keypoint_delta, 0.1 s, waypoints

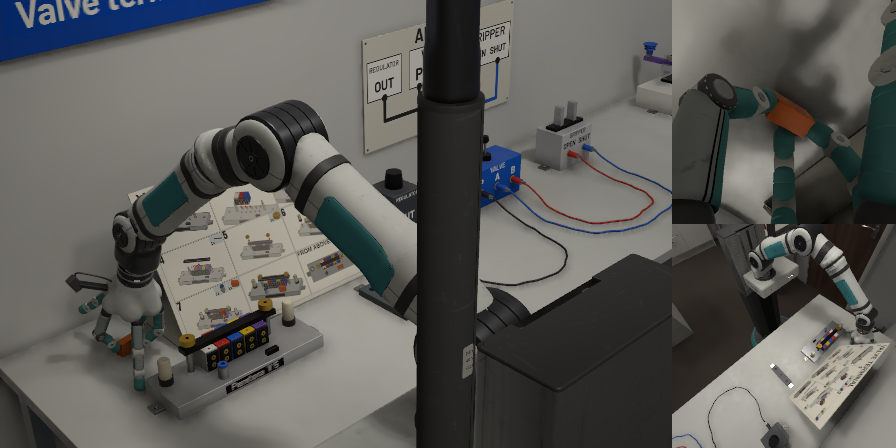R -397 910 1375, -24 96 16, 77 9 63, 27, tips 0 -22 145, 102 -33 138, 14 24 146, -8 12 141, -109 -35 133. Base. Camera 935, -2 45 89, 100 3 0

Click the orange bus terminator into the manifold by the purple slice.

R500499500511502510488499491t500511495i499500501m493485493r501499500l507503505 B501500500
